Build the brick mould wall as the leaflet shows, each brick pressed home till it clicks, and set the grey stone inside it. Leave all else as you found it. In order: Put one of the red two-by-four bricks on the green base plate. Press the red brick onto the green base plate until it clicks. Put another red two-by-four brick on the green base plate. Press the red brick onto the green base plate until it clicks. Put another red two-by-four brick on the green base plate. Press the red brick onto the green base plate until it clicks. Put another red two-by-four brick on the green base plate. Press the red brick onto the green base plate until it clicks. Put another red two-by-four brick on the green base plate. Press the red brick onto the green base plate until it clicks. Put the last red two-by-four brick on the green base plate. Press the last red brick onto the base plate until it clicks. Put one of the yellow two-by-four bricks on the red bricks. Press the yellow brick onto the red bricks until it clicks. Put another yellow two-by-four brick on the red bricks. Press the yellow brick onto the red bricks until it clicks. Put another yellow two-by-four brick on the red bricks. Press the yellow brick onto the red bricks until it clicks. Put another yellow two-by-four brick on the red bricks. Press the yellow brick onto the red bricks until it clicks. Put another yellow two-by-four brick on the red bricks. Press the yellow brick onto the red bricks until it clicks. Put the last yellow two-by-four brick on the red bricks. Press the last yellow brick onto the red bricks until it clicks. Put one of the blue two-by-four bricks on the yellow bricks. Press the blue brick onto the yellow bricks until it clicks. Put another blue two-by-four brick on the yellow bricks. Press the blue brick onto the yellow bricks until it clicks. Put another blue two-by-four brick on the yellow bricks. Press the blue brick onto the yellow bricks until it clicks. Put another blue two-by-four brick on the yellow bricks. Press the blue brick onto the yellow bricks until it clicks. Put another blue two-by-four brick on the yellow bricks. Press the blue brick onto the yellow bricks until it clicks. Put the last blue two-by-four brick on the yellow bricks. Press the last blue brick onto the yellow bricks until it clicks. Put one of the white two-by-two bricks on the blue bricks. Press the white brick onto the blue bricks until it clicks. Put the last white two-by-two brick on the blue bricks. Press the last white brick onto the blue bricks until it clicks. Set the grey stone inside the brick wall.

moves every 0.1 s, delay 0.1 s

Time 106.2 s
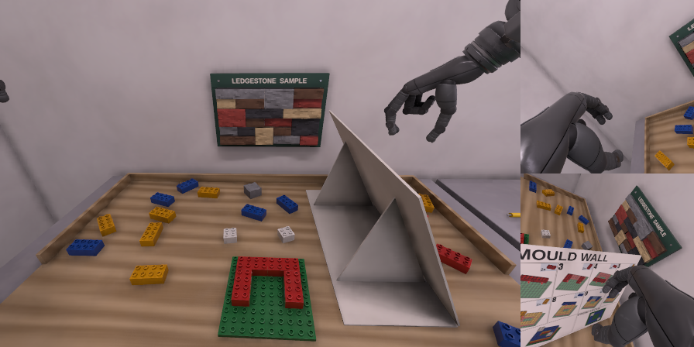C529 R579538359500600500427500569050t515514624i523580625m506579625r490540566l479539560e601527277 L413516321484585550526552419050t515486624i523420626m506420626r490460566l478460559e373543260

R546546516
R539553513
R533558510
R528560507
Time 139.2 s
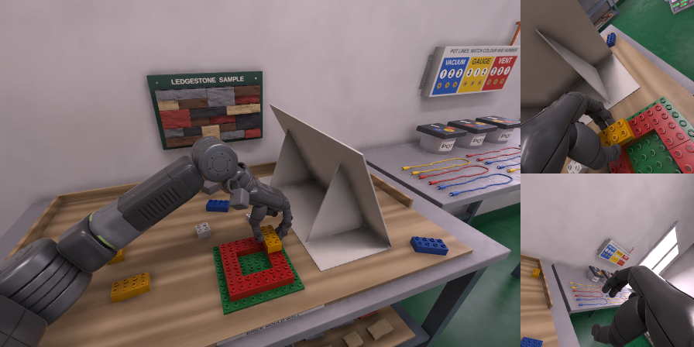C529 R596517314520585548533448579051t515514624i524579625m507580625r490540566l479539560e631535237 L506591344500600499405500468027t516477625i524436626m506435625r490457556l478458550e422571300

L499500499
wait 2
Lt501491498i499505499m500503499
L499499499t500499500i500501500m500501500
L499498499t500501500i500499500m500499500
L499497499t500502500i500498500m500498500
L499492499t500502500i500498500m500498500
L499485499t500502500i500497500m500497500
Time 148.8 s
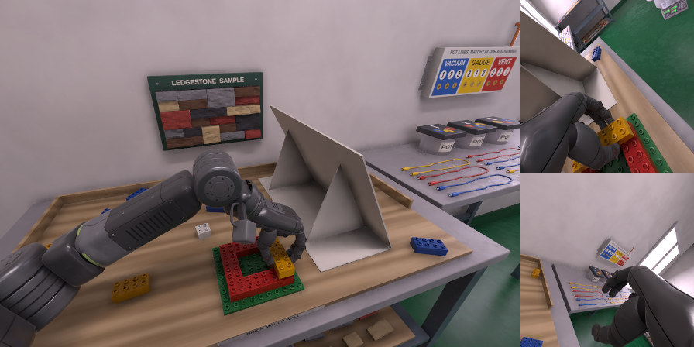C529 R596517314520585548533448579051t515514624i524579625m507580625r490540566l479539560e631535237 L510591329502600501404502472026t515475624i524433625m506434626r490457556l478458551e418572299

hold
hold
L499498500
L499497500500499500500
hold
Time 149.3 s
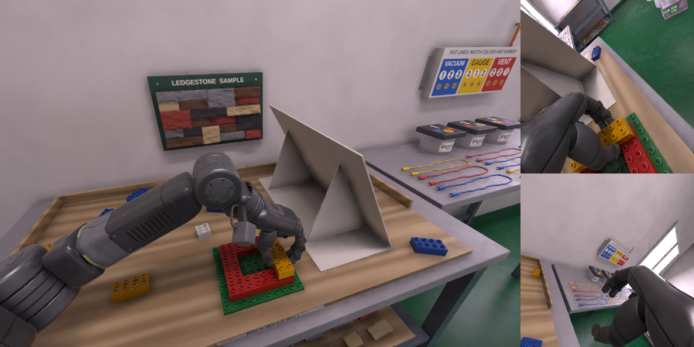C529 R596517314520585548533448579051t515514624i524579625m507580625r490540566l479539560e631535237 L510592329502600501404502472026t515475624i524434625m506434625r490457556l478458551e418573299

L500499499
hold
L499501498
hold
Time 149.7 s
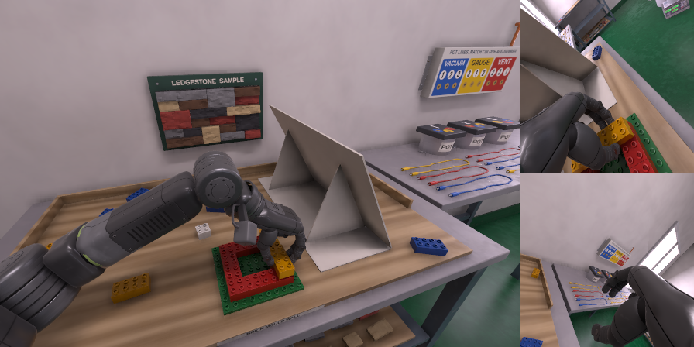C529 R596517314520585548533448579051t515514624i524579625m507580625r490540566l479539560e631535237 L511591329501600501404502471026t515475624i524434625m506434625r490457556l478458551e418573299

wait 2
L499499499t500492498i500504499m500505498
L499498499t501500500i500501500m500501500
Lt500501500i500499500m500499500
L499496499t500501500i500498500m500498500
L499491499t500501500i500497500m500497500
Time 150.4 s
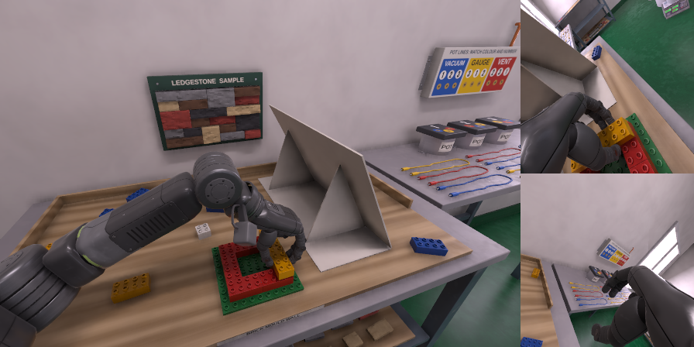C529 R596517314520585548533448579051t515514624i524579625m507580625r490540566l479539560e631535237 L510592329501600501404502471030t515478624i524433626m506433626r490457556l478458551e418573299

L499485499t500502500i500497500m500497500
L497482499499499504500t500507500i500492500m500491500r500502503l501502502
L494483498497499508500t500508500i500490500m500490500r500503504l500501503
L484489494497499508500t500506500r500502506l501502505
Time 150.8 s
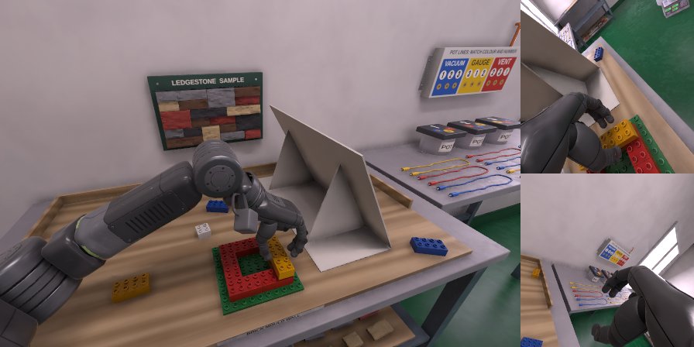C529 R596517314520585548533448579051t515514624i524579625m507580625r490540566l479539560e631535237 L510586329498600500404498470040t515482624i524426626m507426626r490458558l478459552e419570300

L475499491498499506500l500501504
L478509492i500499500
L490517496r500500502l500500502
L498522499r500500502
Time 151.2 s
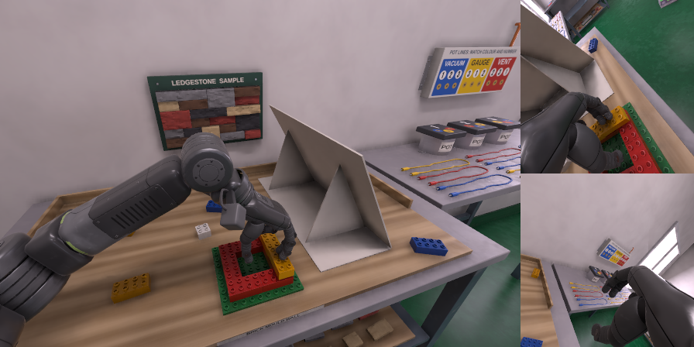C529 R596517314520585548533448579051t515514624i524579625m507580625r490540566l479539560e631535237 L502587326491600497405491470050t515486624i524421626m507421626r490460563l478460557e416567299

L500523500r500500502l501500502
L498522499r500500502
Li500496501
Li501494501m500495502r500500501l500501501
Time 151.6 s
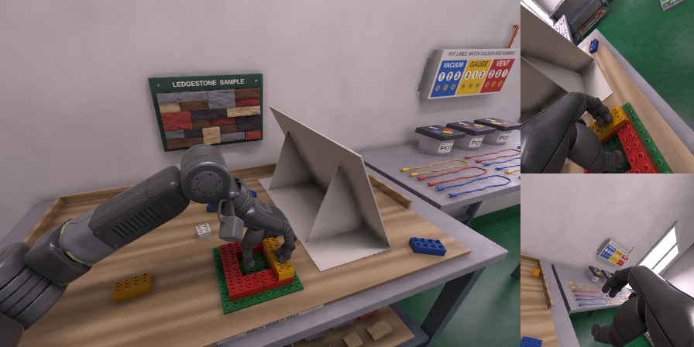C529 R596517314520585548533448578051t515514624i524579625m507580625r490540566l479539560e631536238 L503589328495600500405495469047t515486624i523425625m506424623r490460565l479460559e415570300

L497519500i501494501m500495503
Li501493501m500494503
L497508500i501492501
L497490500497500506500m500493504
L493481505498498505500i501492501
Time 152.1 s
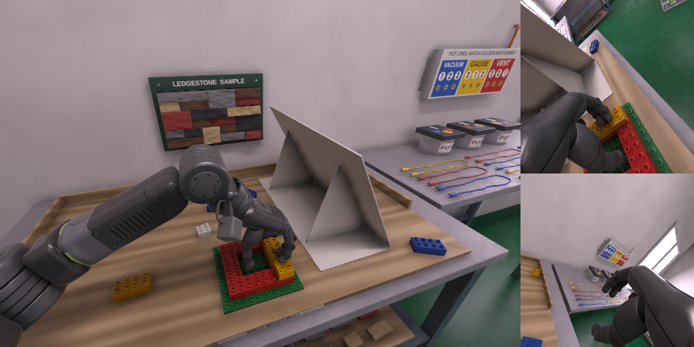C529 R596517314520585548533448578051t515514624i524579625m507580625r490540566l479539560e632536238 L503589327495600499405495470048t515486624i523423625m506422624r490460566l478461560e415570299

L485484514499494502500i500496501
L475494523500488500500i500503500m500502499e486493495
L466500531501482498500m500504498e479497492
L464501535502479498500i500504499
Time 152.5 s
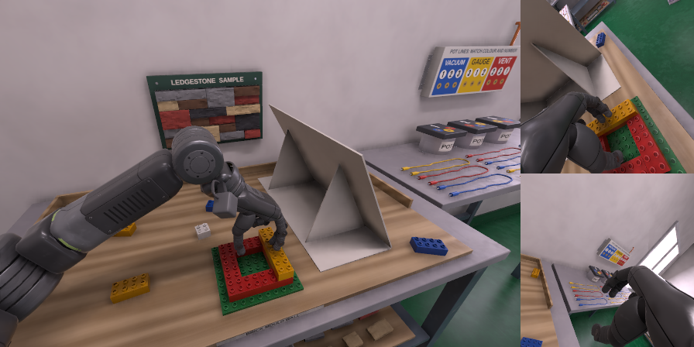C529 R596517314520585548533448579051t515514624i524579625m507580625r490540566l479539560e631535237 L497584332492600497408491462054t515486624i524416626m506417627r490460566l478461560e413566298

L464502536502477497500
L465503536502476497500
L465503535502476498500
L464503535502476498500
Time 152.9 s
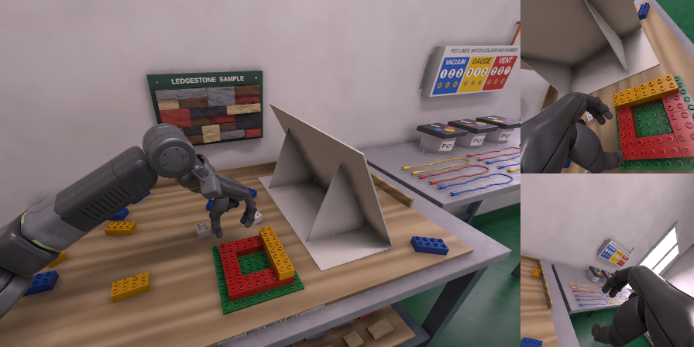C529 R596516314520585548533448579051t515514624i524579625m507580625r490540566l479539560e631535237 L484585346497600497424496435051t515486624i524420625m506420625r490460566l478461560e405566294

L463502536503477498500
L466502533503480499500
L473501527502486499500
L482501517501492500500
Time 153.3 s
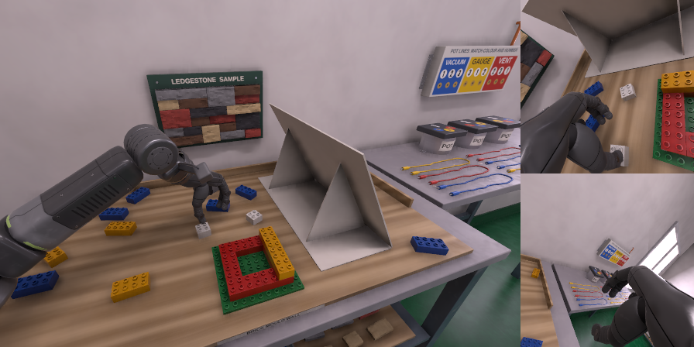C529 R596516314520585548533448579051t515514624i524579625m507580625r490540566l479539560e631535237 L470586361500600499448499415051t515486624i524420625m506420625r490460566l478461560e402566292

L491500507
L498499501501499500500
L500499499
hold
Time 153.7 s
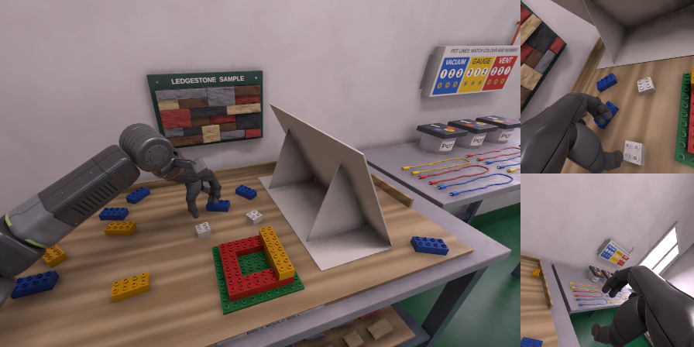C529 R596517313520585548533448579051t515514624i524579625m507580625r490540566l479539560e631535237 L465587366500600500455500411051t515486624i524420625m506420625r490460566l478461560e402566292

hold
hold
B501497504
B503489515
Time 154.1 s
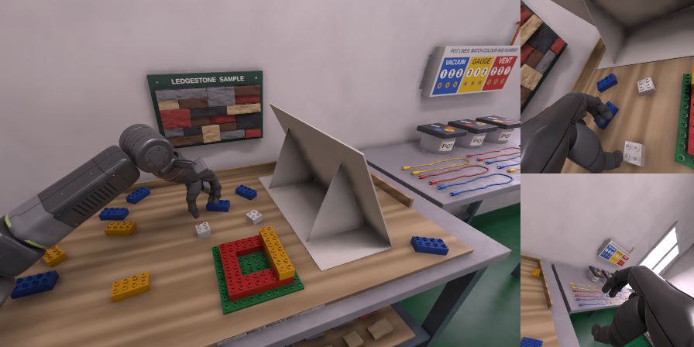C529 R596517314520585548533448579051t515514624i524579625m507580625r490540566l479539560e631535237 L465587366500600501455501411051t515486624i524420625m506420625r490460566l478461560e402566292

B506477531
L502499500 B509466547
B512458559
B515452567
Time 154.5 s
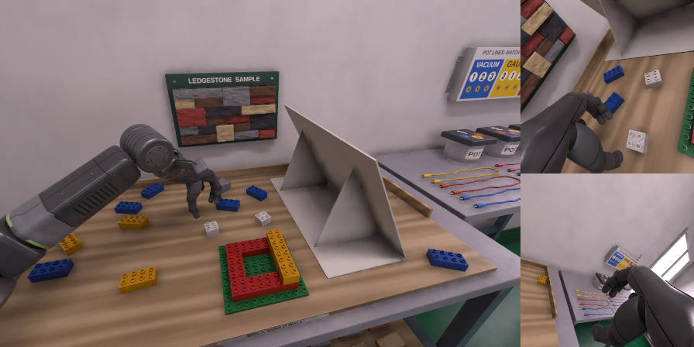C529 R596516314520585548533448578051t515514624i524579625m507580625r490540566l479539560e631535233 L466587366501600501455501411051t515486624i524420625m506420625r490460566l478461560e402566295

B515450569
B515450569
B514454565
B512461556
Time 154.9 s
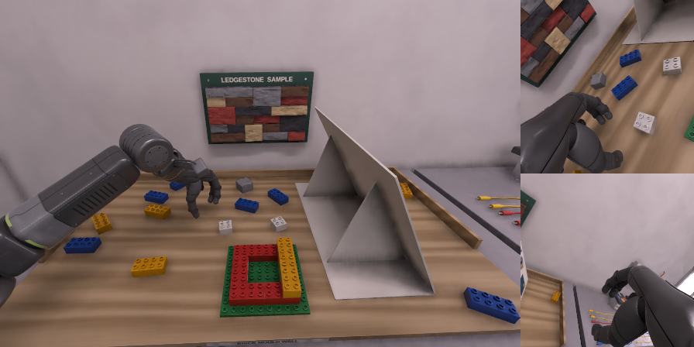C529 R596517314520585548533448579051t515514624i524579625m507580625r490540566l479539560e629535233 L465587366500600500455501411051t515486624i524420625m506420625r490460566l478461560e401566294

B509470543
B506480527
L497499498500500500500 B502491512
B499493510
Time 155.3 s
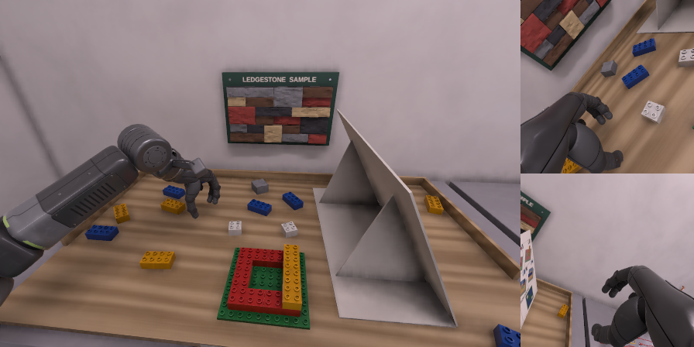C529 R595517313520585548533448579051t515514624i524579625m507580625r490540566l479539560e630535236 L464587365500600500455501411051t515486624i524420625m506420625r490460566l478461560e400566292

B497485521
B495472539
B494462553
B494454562
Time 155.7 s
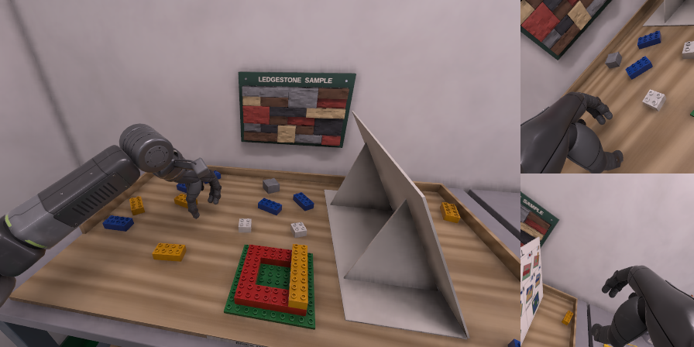C529 R596516313521585548533448579051t515514624i524579625m507580625r490540566l479539560e632535234 L466587365500600500455500411051t515486624i524420625m506420625r490460566l478461560e403566295

B494449568
B494448571
B494450570
B494456562
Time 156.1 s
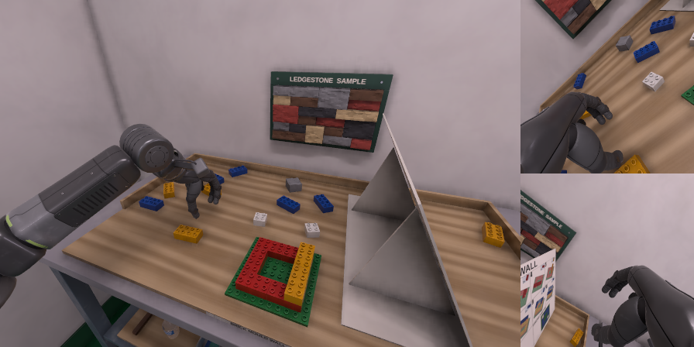C529 R596517314520585548533448579051t515514624i524579625m507580625r490540566l479539560e629535234 L465587366500600500455500411051t515486624i524420625m506420625r490460566l478461560e401566296

B495462552
B496472539
B497483523
hold
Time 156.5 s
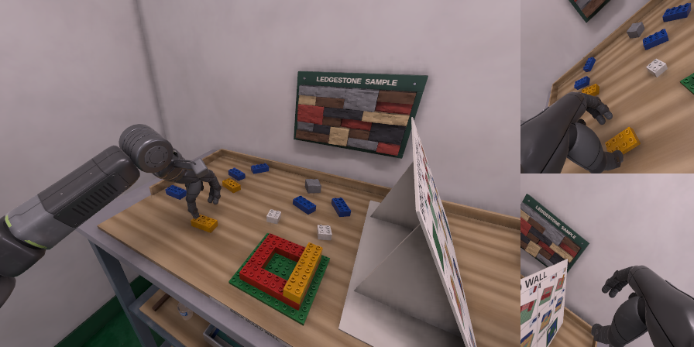C529 R596517314520585548533448579051t515514624i524579625m507580625r490540566l479539560e629535236 L465587366500600500455500411051t515486624i524420625m506420625r490460566l478461560e400566294

hold
hold
hold
hold
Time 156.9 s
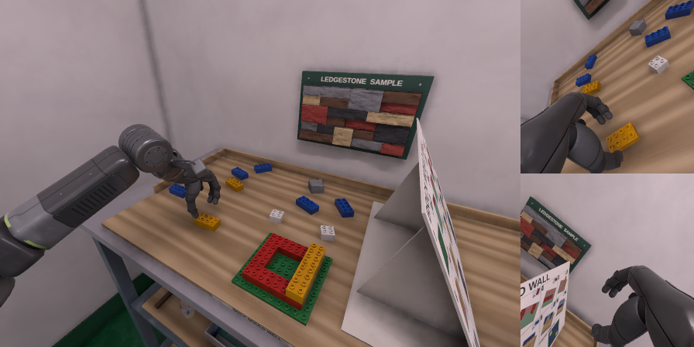C529 R596516314520585548533448579051t515514624i524579625m507580625r490540566l479539560e632535237 L465587366500600500455500411051t515486624i524420625m506420625r490460566l478461560e402566292

hold
hold
hold
L493497500500499500500
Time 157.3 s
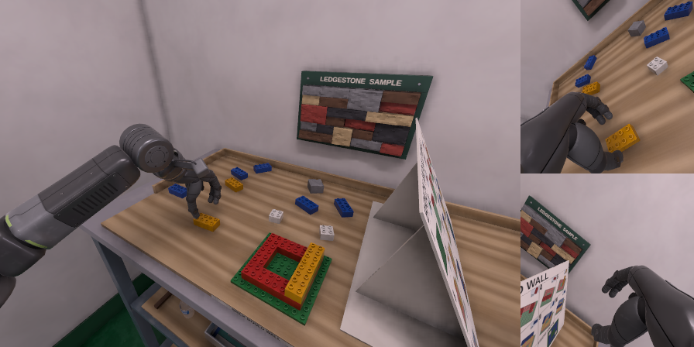C529 R596517313520585548533448579051t515514624i524579625m507580625r490540566l479539560e631535237 L465587366500600500455500411051t515486624i524420625m506420625r490460566l478461560e401566292

L487496501
L486498501500498500500
L489501500
L494502500
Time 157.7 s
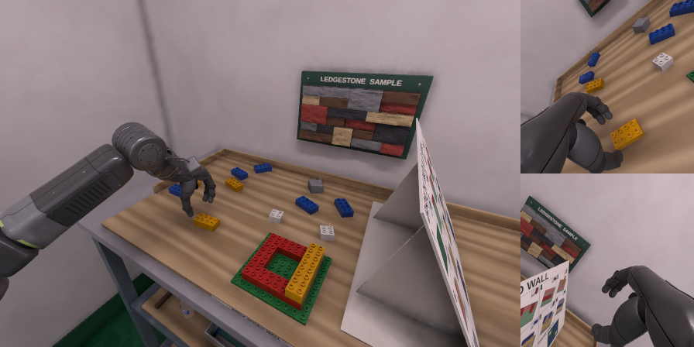C529 R596517314520585548533448579051t515514624i524579625m507580625r490540566l479539560e631535237 L461587366500600500456500410051t515486624i524420625m506420625r490460566l478461560e400566291

L497500500
hold
hold
L504503499
L508507499500501500500
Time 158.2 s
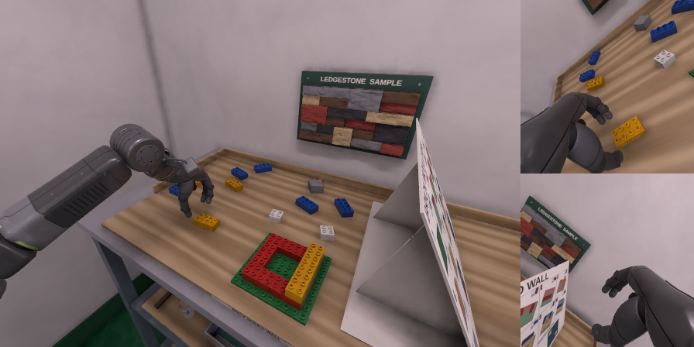C529 R596517314520585548533448579051t515514624i524579625m507580625r490540566l479539560e631535237 L460587366500600500456500410051t515486624i524420625m506420625r490460566l478461560e399567291

L511510500500502500500
L509509500
L505505499
hold
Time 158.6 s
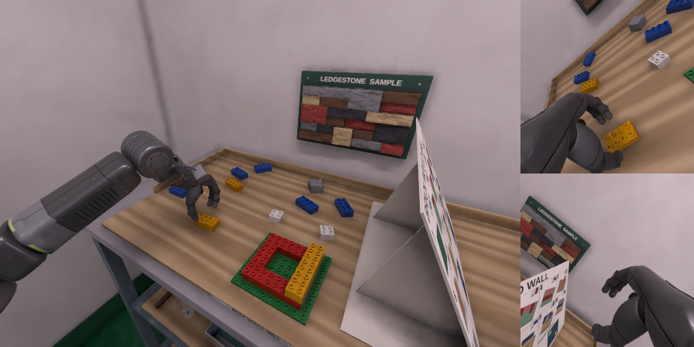C529 R596517314520585548533448579051t515514624i524579625m507580625r490540566l479539560e631535237 L464591367500600500455500411051t515486624i524420625m506420625r490460566l478461560e401568292

L500499499500500499500
hold
hold
L499509499t500495500i500505500m500505500
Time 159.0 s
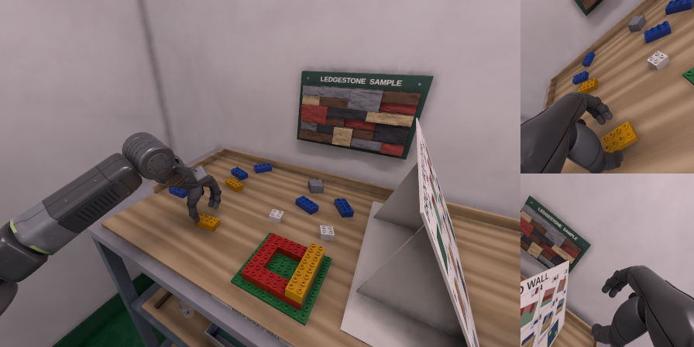C529 R596517314520585548533448579051t515514624i524579625m507580625r490540566l479539560e631535237 L465591367500600500455500411051t515486624i524420625m506420625r490460566l478461560e401569292

L499519499500501500500
L499519499i500505500m500505500
L499511499t500496500i500505500m500505500
Lt500496500i500504500m500505500
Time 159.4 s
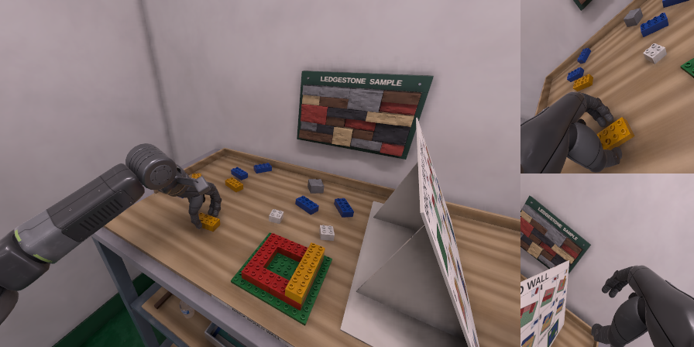C529 R596517314520585548533448579051t515514624i524579625m507580625r490540566l479539560e631535237 L465597367500600500454500411041t515482624i524426625m506426625r490460566l478461560e401572291

L499501499t500496500i500504500m500505500
Lt500496500i500504500m500505500
Lt500496500i500504500m500505500
Lt500495500i500504500m500505500
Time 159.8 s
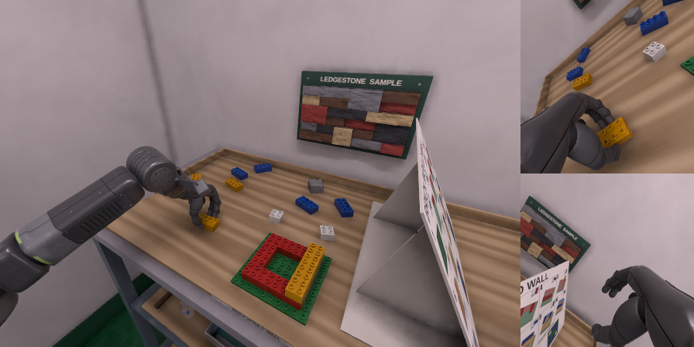C529 R596517314520585548533448579051t515514624i524579625m507580625r490540566l479539560e631535237 L464598367500600500454500411031t515477625i524431625m506432626r490460566l478461560e401572291

Lt500500499i500504500m500500499
Lt500495499i499501500m500502499
L500497499t501489498i499503499m500505498r500500498l500499498
L500485499t502483496i499505498m500508497r500500497l501500497
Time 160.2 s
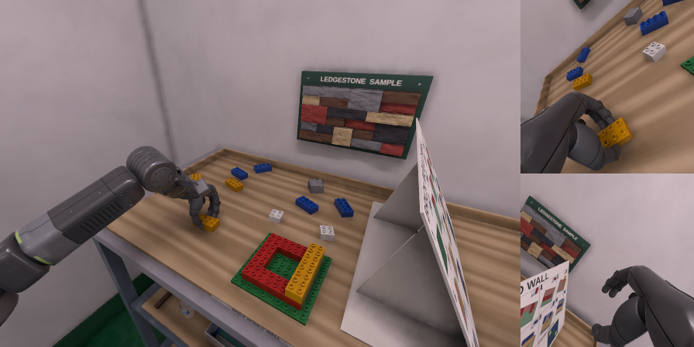C529 R596517314520585548533448579051t515514624i524579625m507580625r490540566l479539560e631535237 L464598367500600500454500411029t515477624i524433626m506433625r490460566l478461560e401572291

L502472498t501483496i499507498m500508497l501499497
L513464493i499508498m500509497r500500497l501499497
L527465486r500500497e513480510
L541473480500501500500l500500498
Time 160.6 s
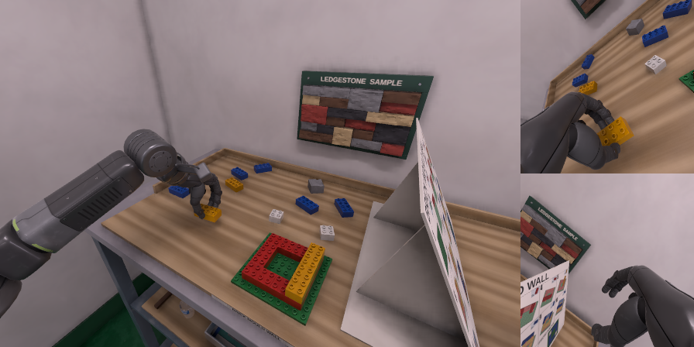C529 R596517313520585548533448579051t515514624i524579625m507580625r490540566l479539560e632535237 L468588365501600500454500411027t515475624i524433625m507433625r490460562l479460556e403568292

L547485477r500500497l500500498
L552494475500502500500
L553496475500502500500r500499497l500499498
L553497474500502500500
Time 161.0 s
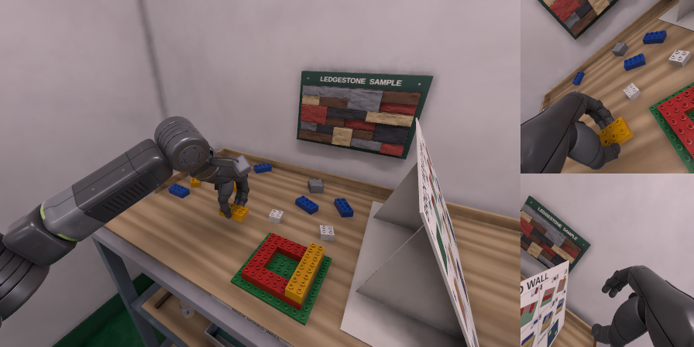C529 R596517314520585548533448579051t515514624i524579625m507580625r490540566l479539560e631535237 L487582356500600500453500412027t515475624i524433625m507434625r490460559l479460553e411564297

L553497474500502500500
L552498474500502500500r499499499l500499499e535494510
L551499475500502500500e536493509
L540503480
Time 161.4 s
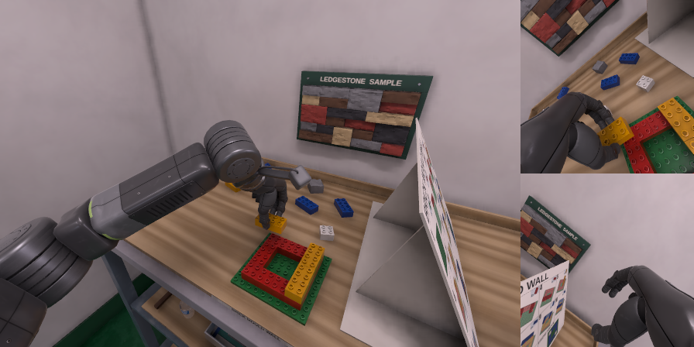C529 R596517314520585548533448579051t515514624i524579625m507580625r490540566l479539560e631535237 L506582347500600500451500413027t515475624i524433625m507434625r490459557l478459552e424562302

L527507486500501499500r500499499l500500499
L512505493
hold
hold
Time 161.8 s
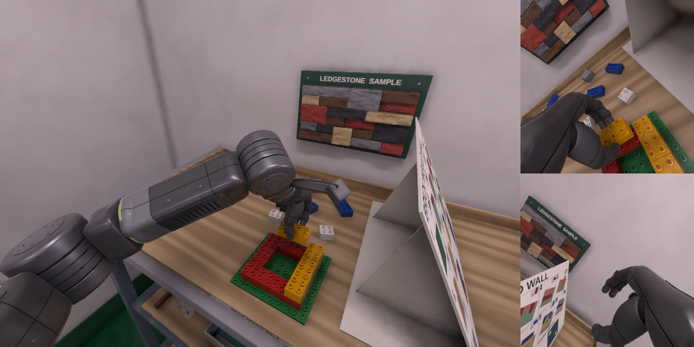C529 R596517314520585548533448579051t515514624i524579625m507580625r490540566l479539560e631535237 L519584341500600500449500414027t515475624i524433625m507434625r490458556l478458551e433562303

hold
hold
L498509498501503500500
L497517496501506500500
L497518497
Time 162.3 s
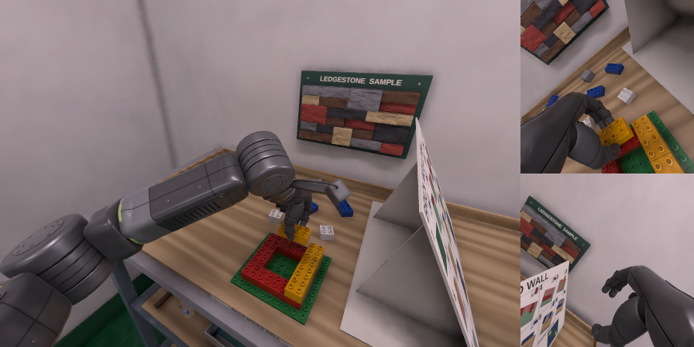C529 R596516313520585548533448579051t515514624i524579625m507580625r490540566l479539560e631535237 L519585341501600500448501414027t515475624i524433625m507434625r490458556l478458551e432563303

L499510498
L500506498
L501503498
hold
